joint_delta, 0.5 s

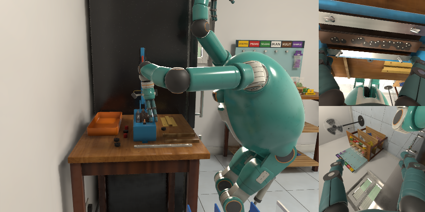R joints 160 -4 41 79 2 115 26, 119 -243 624, -49 -50 -71, 70 26 -66, 126, tips 0 -75 146, 12 74 147, -12 74 147. L joints 102 53 -65 97 -85 95 -10, 499 103 73, -10 -4 -99, 22 -98 1, 126, tips 0 94 132, 12 -97 132, -12 -95 133. Torso joints 394. Base. Camera 386 1253 381, 6 -97 -21, -100 -7 1

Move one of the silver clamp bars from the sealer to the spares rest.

L502500501500502501501500t500494505i500509505m500505503 B500500500
